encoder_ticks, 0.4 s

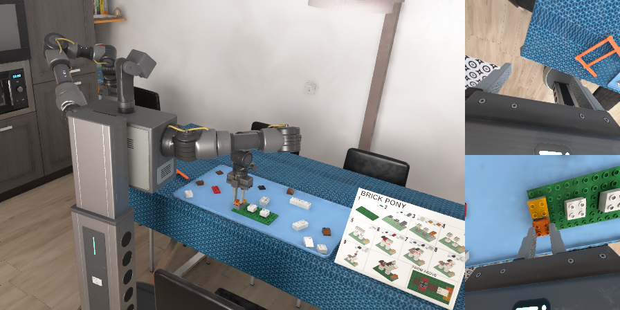R joints 101 61 -120 136 -72 -11 -9, 346 -371 60, 0 0 -100, -16 -99 0, 25. L joints -31 135 40 115 -72 33 147, 444 389 311, 0 0 -100, 0 -100 0, 110. Torso joints 673. Base. Camera -1214 -964 1025, 84 34 -41, 40 -91 7
3198,2747,677,3598,1234,1920,1941,25,1699,3583,2497,3353,1228,2428,3717,110,673,0,0,2048

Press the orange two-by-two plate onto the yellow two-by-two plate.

3188,2746,677,3586,1239,1915,1931,13,1699,3583,2497,3353,1228,2428,3717,110,673,0,0,2048
